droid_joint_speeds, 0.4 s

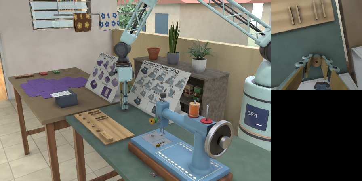R joints 45 51 99 0 30 155, 599 -573 39, 0 0 -100, -34 -94 0, 33. Torso joints 164. Base. Camera 1348 634 610, -54 -78 -32, -82 57 -1

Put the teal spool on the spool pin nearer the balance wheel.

[-0.03, -0.17, 0.04, 0.00, 0.12, -0.11, 0.87, 0.000, 0.000, 0.000, 0.000]
